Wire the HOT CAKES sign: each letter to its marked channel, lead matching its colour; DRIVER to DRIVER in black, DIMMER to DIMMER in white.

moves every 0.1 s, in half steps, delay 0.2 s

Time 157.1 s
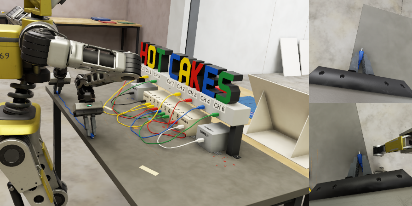C518 R453645552523587456411500454012e486568529 L384645685477587544589500546012e345547662

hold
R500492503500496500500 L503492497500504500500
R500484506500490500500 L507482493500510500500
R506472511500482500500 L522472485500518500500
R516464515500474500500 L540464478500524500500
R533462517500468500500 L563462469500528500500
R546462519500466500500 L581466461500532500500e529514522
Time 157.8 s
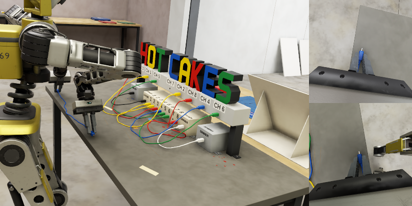C518 R454641554527587458416500446012e487563530 L388641683481587546593500538012e343545660

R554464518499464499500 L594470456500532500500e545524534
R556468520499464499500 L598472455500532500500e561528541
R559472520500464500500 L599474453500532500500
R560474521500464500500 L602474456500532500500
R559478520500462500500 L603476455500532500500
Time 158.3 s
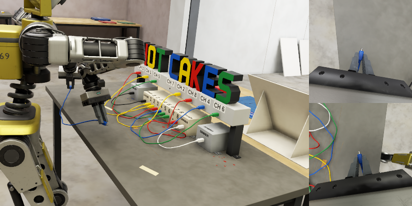C518 R467631559539586469438500422012e489552526 L411632672495587550600500509012e356551669

R557484521500462500500 L602476453500532500500
R559488520500462500500 L599476451500532500500
R559488520500464500500 L599476451500532500500
R557488521501464499500 L601478452500532500500
R557490521501464499500 L601478452499532499500e599502503
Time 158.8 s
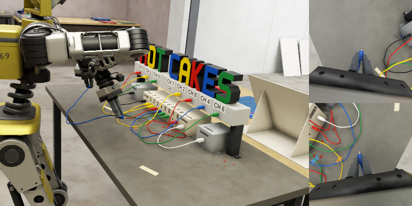C518 R483626564547587484469500405012e492544519 L438625659510587549598501479012e383556677

R556490520500462500500 L601480452499534499500
R556488520500462500500 L601478452500534500500
R556484520500464500500 L599478451500532500500
R556484520500464500500 L599478451499532499500
R554482521500462500500 L600478449499532499500
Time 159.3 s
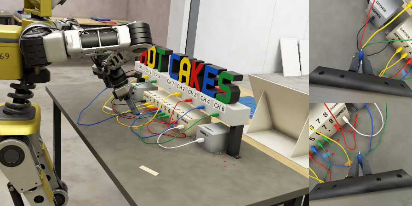C518 R497624569550586500499500400012e493540512 L462620647523587544588501453012e404557677

R554482521500462500500 L599476451501532499500
R554486521500464500500 L599476451501532499500
R553494520500468500500 L599476451499532499500e564484467
R550514520500474500500 L598476449499534499500
R547536523500482500500 L598476452500532500500
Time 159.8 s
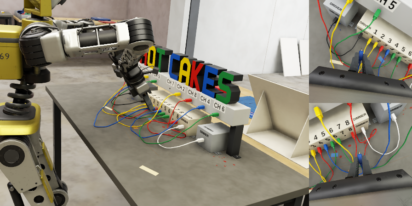C518 R513619575547587518536500407012e494537502 L492613632536587535569501427012e429554668

R540552527500490500500 L591484459500528500500
R538554530 L583490468499522499500
R531546532 L567500481499514499500
R523532530 L552506491500508500500
R515518522 L534508496
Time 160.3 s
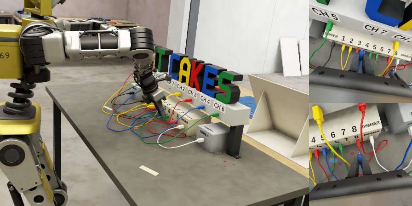C518 R525630582544587523546500411012e495547508 L516609621543587524548500412012e442552658

R508508515 L520506499
L509504503
R500500503 L503502503
hold
hold
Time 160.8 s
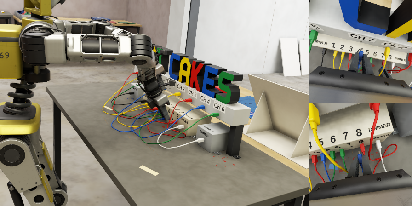C518 R528634587544587523546500411012e494550512 L523610620544587523546500411012e445553655

hold
R510500510 L505502510
R520502519 L508504518501500499500
R515502525 L506506517
R504500525
R496504521
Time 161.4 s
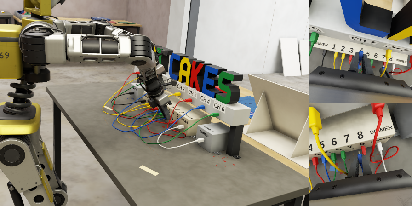C518 R531634589544587523546500411012e493552515 L524611623544586524546500411012e444554656

R495510517
R496516510
R497520506
R500516503
R501508501
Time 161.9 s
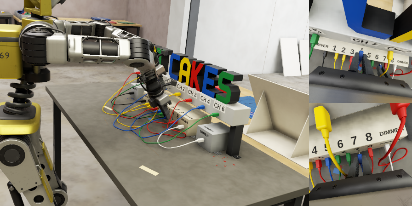C518 R530636594544587523546500411012e492555520 L524611623544586524546500411012e444554656

L506498503
R504500501 L513498507
R509500505 L517500508
R514500508 L516502507
R517500511 L517500508
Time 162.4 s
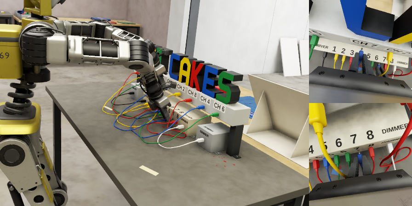C518 R531638594544587523546500411012e492556520 L526611624544586524546500411012e445554655

R524500512 L522500512
R526500513 L524500515
R527500512 L527500515
R523500511
L522500512
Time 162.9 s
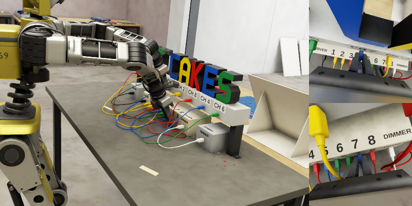C518 R533638596543588522546499411012e491558523 L528611625543587523546501411012e446554653

hold
hold
R510500504 L509500505
R499500499 L497500500
R497500497 L496500499
R497500497 L496500499
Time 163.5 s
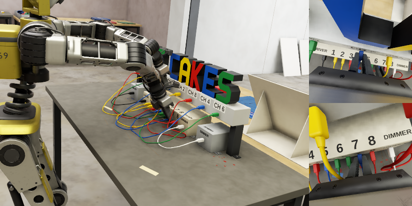C518 R533638596544587522546500411012e491557522 L528611625543587523546501411012e446554654

hold
hold
R497500497500500500512 L496500499500500500512
hold
hold
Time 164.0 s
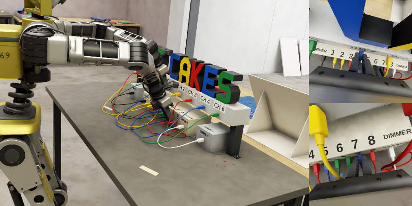C518 R533638596544587523546500411023e491557521 L528611625545586523546500411024e446554654

hold
R500498500 L499496501
R497492497 L496490499
R488484492 L486484495499500501500
R477474487499500501500 L473478488
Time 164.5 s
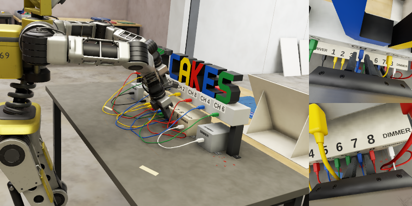C518 R532637595544587523546500411024e492556521 L527610625545586523546500411024e445554655

R465464478499500504500 L454474479499500504500
R451456467496500507500 L434474468497500506500
R441452458495500509500e506444462 L417478466496500507500
R435450449495500511500 L407484467495500509500
R436450442495500511500 L402490470495498511500
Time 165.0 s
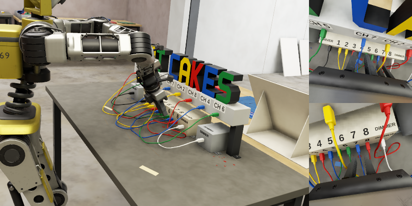C518 R523629589541588522546500411024e493549515 L515604619542588522546500411024e442551658

R442450439495500511500 L400492475495498511500e470486523
R447452442493500510500 L405494479495500511500
R453456448495500509500 L412496486495500511500
R465466459496500507500 L430498489495500509500
R479478472 L455500493497500506500
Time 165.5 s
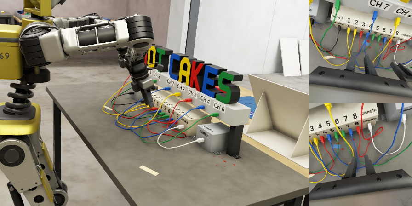C518 R506614573533593517546500411024e493533498 L487602612533593517546500411024e433548665

R488490486497500503500 L476500496499500504500
R494496495 L490500499
hold
hold
R501500499 L500500500
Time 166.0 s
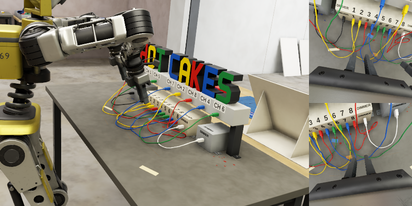C518 R503611569531594516546500411024e492530495 L481601611530594516546500411024e430548667

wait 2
R510496504501500499497
R524488506503500497497
R544478511503500494500
R561470517505500491500
R576462522505500489500
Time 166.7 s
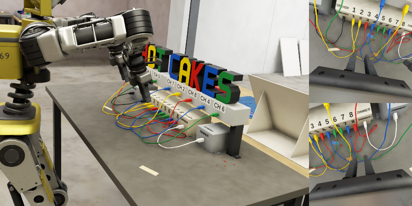C518 R508609570533593517546500411021e492530494 L481601611530594516546500411024e430548667

R586458523507500487500e497492509
R587462524507500487500e499496513
R581470525505500489500e500502517
R569486524505500491500
R559502522
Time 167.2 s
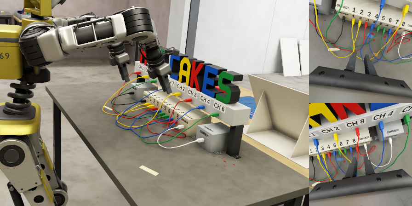C518 R530599576542588522546500411021e492530497 L481601611530594516546500411024e430548667

R549518521
R542526520501500499500
R534528519
R529524516
R520516511
